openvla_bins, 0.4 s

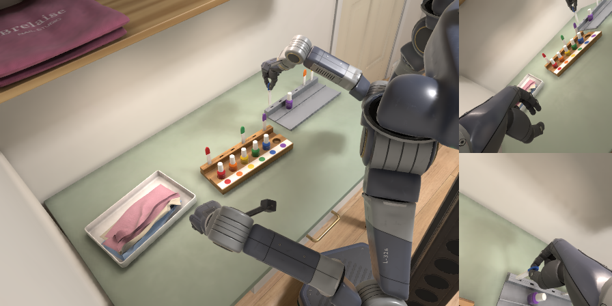R 150 -250 1302, 5 65 76, -53 -63 57, 0, tips 15 40 124, 16 54 125, 7 45 63, -10 43 56, -22 41 51. L -30 193 860, 4 66 75, 47 65 -59, 21, tips 15 -28 124, 23 -65 125, 6 -65 125, -10 -40 66, -21 -39 59. Base. Camera 895, -8 -71 -70

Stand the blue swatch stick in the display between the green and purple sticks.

98 163 95 128 128 128 0 128 128 128 128 128 128 128 128 128 128 128 128 128 128 128 128 128 128 128 128 128 57 128 128 128 128 128 128 128 128 128 128 128 128 128 128 128 128 128 128
